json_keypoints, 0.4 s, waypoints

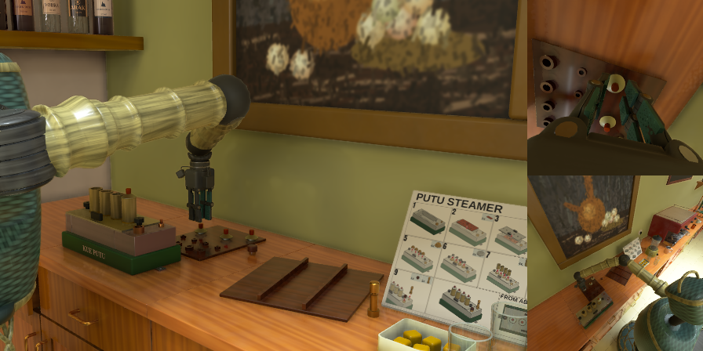R 828 202 70, -1 0 -100, 100 2 -1, 28. Base. Camera -324 -1175 536, 71 68 -19, 69 -72 1
{"arm": {"points": [828.6, 201.8, 190.0, 803.5, 201.3, 70.1, 851.9, 202.3, 69.8]}, "base": [0.0, 0.0, 0.000]}

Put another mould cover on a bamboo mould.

{"arm": {"points": [829.3, 200.1, 162.3, 804.2, 199.5, 42.5, 852.6, 200.5, 42.1]}}
